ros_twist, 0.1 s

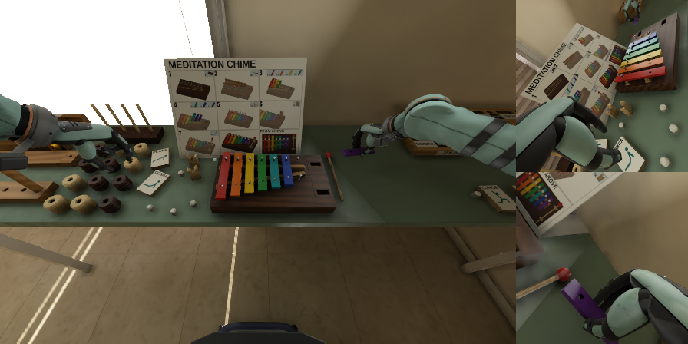R 645 -319 845, 1 -1 -100, 98 21 1, 20, tips 13 22 105, 18 54 105, 3 54 106. L 491 301 950, 0 0 -100, -82 58 0, 17, tips 12 -19 105, 12 -60 106, 5 -37 62. Base. Head 0 34. Camera 226 0 1234, 64 0 -77, 0 -100 0

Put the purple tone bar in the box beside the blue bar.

right_twist: {linear: {x: -0.027, y: 0.087, z: 0.050}, angular: {x: 0.03, y: -0.01, z: 0.65}}
right_gripper: {position: 0.005}
right_thumb: {thumb_x: 0.000, thumb_y: 0.000, thumb_z: 0.000}
right_index: {index_x: 0.000, index_y: 0.000, index_z: 0.000}
right_middle: {middle_x: 0.000, middle_y: 0.000, middle_z: 0.000}
left_twist: {linear: {x: 0.000, y: 0.000, z: 0.000}, angular: {x: 0.00, y: 0.00, z: 0.00}}
left_gripper: {position: 0.017}
left_thumb: {thumb_x: 0.000, thumb_y: 0.000, thumb_z: 0.000}
left_index: {index_x: 0.000, index_y: 0.000, index_z: 0.000}
left_middle: {middle_x: 0.000, middle_y: 0.000, middle_z: 0.000}
cmd_vel: {linear: {x: 0.000, y: 0.000}, angular: {z: 0.00}}
head: {pan: 0.00, tilt: 0.00}
